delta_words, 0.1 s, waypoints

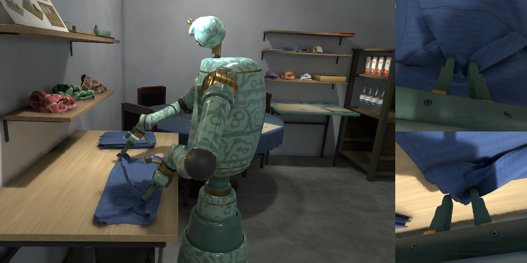R -372 545 1520, -58 82 -7, 10 -2 -100, 29. L -174 551 1062, -57 82 -3, -5 0 100, 23. Base. Camera 1397, 1 26 97, 100 -5 0

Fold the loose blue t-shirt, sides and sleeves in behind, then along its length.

R right 36 up 23 near 1 tipaway 1 ccw 2 tipright 5 open 3 L right 23 up 28 near 1 cw 2 tipright 5 open 3 B499500500
